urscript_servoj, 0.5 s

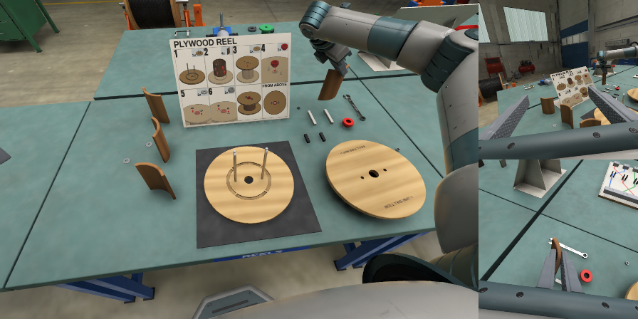R joints 90 46 -93 76 -131 101 107, 733 -564 1033, 13 -68 -72, -98 -18 0, 11. L joints 9 32 46 144 -85 80 -5, 452 323 1200, 75 -65 -7, -65 -76 5, 128. Torso joints 728. Base. Camera 127 -20 1446, 59 -16 -79, -26 -97 0
servoj([1.5662, 0.8102, -1.6242, 1.3337, -2.2933, 1.7618, 1.8661]) # right
rq_move(233) # right
servoj([0.1541, 0.5551, 0.8115, 2.5068, -1.4833, 1.3987, -0.0828]) # left
rq_move(0) # left
set_torso([0.728])
set_base([0.000, 0.000, 0.0000])

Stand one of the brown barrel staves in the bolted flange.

servoj([1.6053, 0.9597, -1.6395, 1.7493, -2.3084, 1.6507, 1.7159]) # right
rq_move(254) # right
servoj([0.1496, 0.5494, 0.8114, 2.5058, -1.4854, 1.3992, -0.0903]) # left
set_torso([0.730])
set_base([0.000, 0.000, 0.0001])
